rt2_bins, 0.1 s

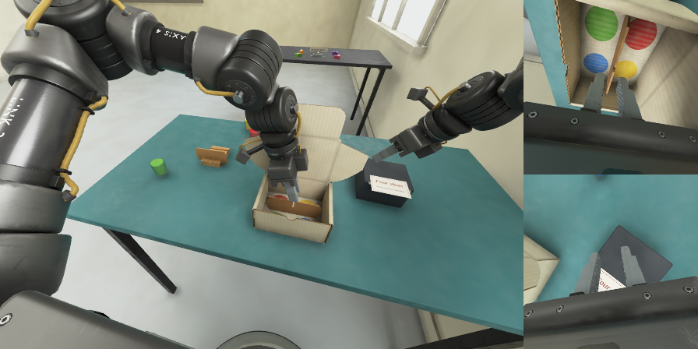R 611 -187 129, 36 35 -86, 71 -70 1, 30. L 453 24 92, 0 -30 -96, 100 1 0, 20. Base. Head 15 43. Camera 130 21 442, 71 18 -68, 25 -97 0

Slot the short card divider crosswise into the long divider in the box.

0 128 128 128 128 128 128 185 122 134 136 128 128 128 175 128 128 128 128 128
